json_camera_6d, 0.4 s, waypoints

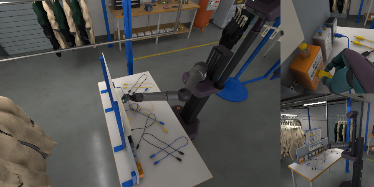R -174 83 1278, -60 66 44, -34 -72 61, 1, tips 13 38 122, 15 62 126, 7 45 63, -10 43 56, -22 42 51. Base. Camera 1087, 1 -65 -76
{"arm": {"position": [-0.174, 0.083, 1.278], "rotation": [-0.720, -0.214, -0.661, -0.341, -0.719, 0.605], "gripper": 0.001, "thumb": [0.013, 0.038, 0.122], "index": [0.015, 0.062, 0.126], "middle": [0.007, 0.045, 0.063], "ring": [-0.010, 0.043, 0.056], "little": [-0.022, 0.042, 0.051]}, "base": [0.000, 0.000, 0.000]}

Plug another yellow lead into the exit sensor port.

{"arm": {"position": [-0.173, 0.080, 1.281], "rotation": [-0.715, -0.213, -0.666, -0.349, -0.716, 0.604], "gripper": 0.000, "thumb": [0.022, 0.073, 0.102], "index": [0.026, 0.015, 0.097], "middle": [0.007, 0.045, 0.062], "ring": [-0.010, 0.043, 0.056], "little": [-0.022, 0.042, 0.050]}, "base": [0.000, 0.000, 0.001]}
